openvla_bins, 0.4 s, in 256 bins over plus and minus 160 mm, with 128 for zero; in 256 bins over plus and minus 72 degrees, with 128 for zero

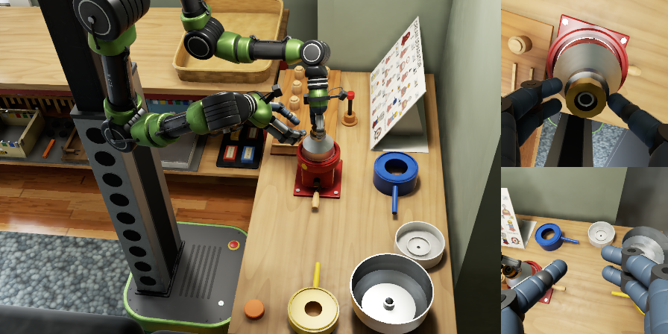R 111 -95 1443, 81 34 47, 11 71 -70, 34, tips 0 -26 145, 12 25 147, -12 25 147. L 205 -121 1797, 8 67 73, 4 73 -68, 45, tips 0 32 145, 12 -30 147, -12 -30 147. Base. Camera 2190, -9 -69 -72

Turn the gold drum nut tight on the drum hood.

128 128 128 128 128 128 70 128 128 128 128 128 128 128 128 128 129 128 128 122 82 81 68 128 125 128 128 135 128 128 135 128 128 128 128
